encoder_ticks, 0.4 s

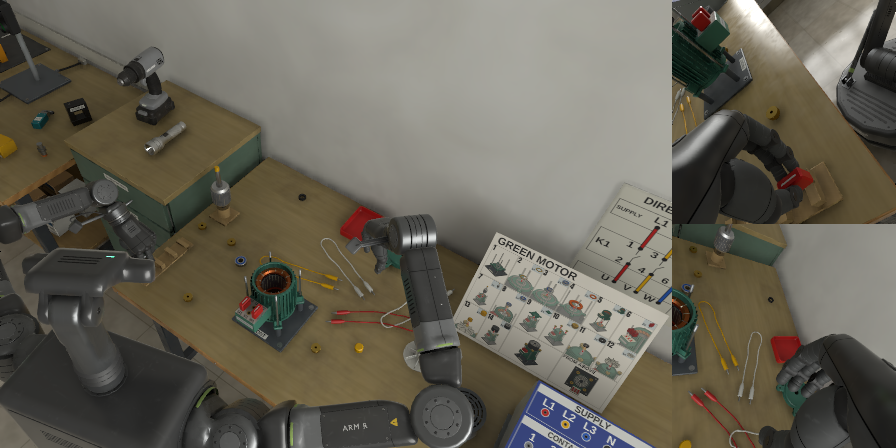R joints 130 69 -101 98 109 -74 -5, 471 -327 351, 0 0 -100, 82 57 0, 44, tips 15 17 124, 21 76 125, 4 76 125, -12 77 121, -28 79 109. L joints 89 61 -100 84 127 -74 -92, 440 307 71, 0 1 -100, 27 96 1, 9, tips 16 -33 125, 24 -58 125, 6 -56 126, -10 -41 58, -21 -40 53. Torso joints 262. Base. Camera -213 -424 1225, 64 18 -75, 32 -94 5
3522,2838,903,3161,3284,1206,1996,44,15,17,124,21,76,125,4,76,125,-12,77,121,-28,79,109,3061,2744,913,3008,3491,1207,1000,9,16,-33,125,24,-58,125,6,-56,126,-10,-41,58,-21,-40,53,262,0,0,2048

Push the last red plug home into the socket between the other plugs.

3519,2838,902,3162,3283,1208,1996,45,15,16,124,21,76,125,4,77,125,-12,76,121,-28,79,109,3077,2750,922,3016,3492,1188,1017,0,16,-43,122,23,-54,124,6,-51,123,-10,-42,57,-21,-41,52,263,0,0,2048
